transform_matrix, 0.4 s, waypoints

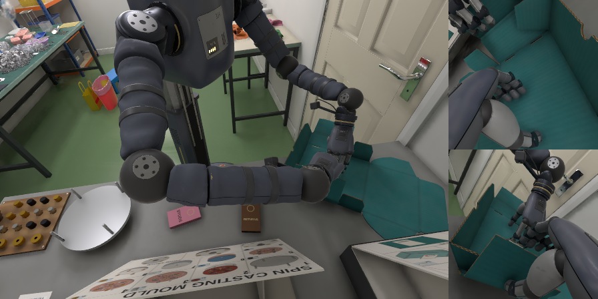R 514 -122 104, 3 29 -96, 9 95 29, 64, tips 16 7 124, 21 86 126, 4 86 125, -12 87 122, -28 89 109. L 531 34 17, 1 0 -100, -18 98 0, 63, tips 16 -7 124, 20 -85 125, 4 -85 125, -12 -87 122, -28 -88 109. Base. Camera 528 -569 634, -42 56 -71, 85 53 -9
right matrix: -0.996 0.085 0.029 0.514 0.090 0.952 0.291 -0.122 -0.003 0.292 -0.956 0.104; gripper: 0.064; thumb: 0.016 0.007 0.124; index: 0.021 0.086 0.126; middle: 0.004 0.086 0.125; ring: -0.012 0.087 0.122; little: -0.028 0.089 0.109
left matrix: -0.983 -0.181 0.011 0.531 -0.181 0.983 0.000 0.034 -0.011 -0.002 -1.000 0.017; gripper: 0.063; thumb: 0.016 -0.007 0.124; index: 0.020 -0.085 0.125; middle: 0.004 -0.085 0.125; ring: -0.012 -0.087 0.122; little: -0.028 -0.088 0.109
base: 0.000 0.000 0.000

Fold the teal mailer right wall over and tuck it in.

right matrix: -0.999 0.047 0.013 0.515 0.049 0.973 0.228 -0.083 -0.001 0.228 -0.974 0.111; gripper: 0.058; thumb: 0.015 0.013 0.124; ring: -0.012 0.088 0.122
left matrix: -0.984 -0.176 0.000 0.528 -0.176 0.984 0.000 0.037 0.000 0.000 -1.000 0.000; gripper: 0.062; thumb: 0.015 -0.009 0.124; index: 0.021 -0.085 0.125; middle: 0.004 -0.086 0.125
